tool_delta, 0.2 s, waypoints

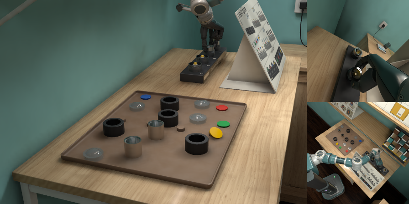R 217 420 1556, 1 100 0, 60 -1 80, 39, tips 15 18 124, 24 73 125, 6 71 123, -10 43 56, -22 42 51. Base. Camera 494, -1 39 92, 100 3 0

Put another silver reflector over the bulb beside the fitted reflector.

R500499503501500500511t500494500i500508500m500510502r500498504l501498502 B500500500
